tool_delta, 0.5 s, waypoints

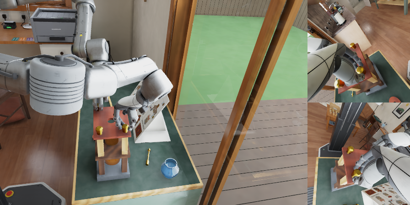R -57 580 668, 0 100 -1, -90 0 44, 18, tips 15 31 134, 27 65 136, 7 65 134, -11 45 62. L -182 580 788, 0 100 0, -25 0 97, 18, tips 16 -33 133, 26 -67 135, 6 -67 135, -11 -46 61. Base. Camera 866, 5 57 82, 100 -9 0

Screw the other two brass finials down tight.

R501500502500499555485t502524492i496486495m500490496r500502498 L497500502500500552485t501477492i498511496m500510496r500500499 B500500500
